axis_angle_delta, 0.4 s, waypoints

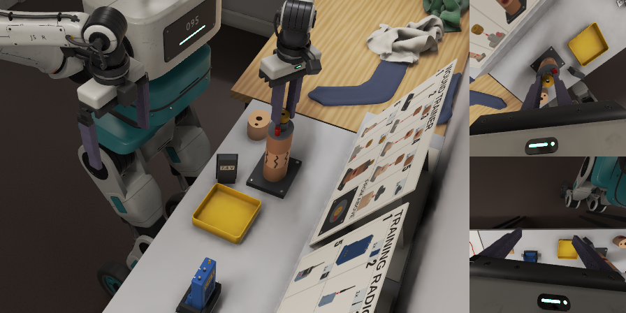R 246 -366 270, 0 0 -100, 0 100 0, 128. L 432 -32 205, 0 0 -100, -40 -92 0, 29. Base. Camera 855 -932 1071, -36 60 -72, 83 56 5

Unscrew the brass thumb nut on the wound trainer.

right position: 0.0 0.0 0.0
left position: 0.0 0.0 0.0; rotation: 0.00 0.00 1.00 50.9; gripper: 0.0
base: 0.0 0.0 0.0
